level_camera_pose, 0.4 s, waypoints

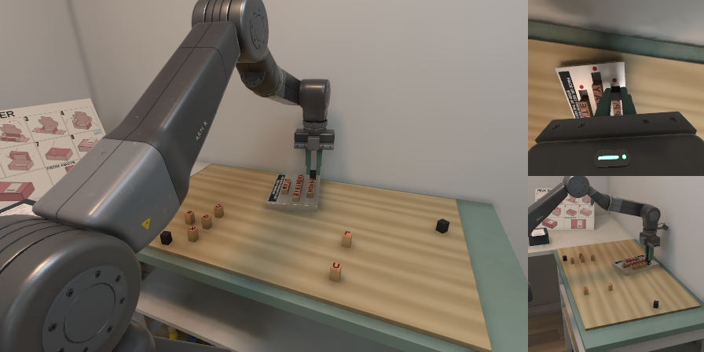R 134 352 824, 0 100 0, 98 0 -21, 17. Camera 423, -2 41 91, 100 4 0
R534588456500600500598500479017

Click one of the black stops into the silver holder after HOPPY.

R533593456500600500598500479000
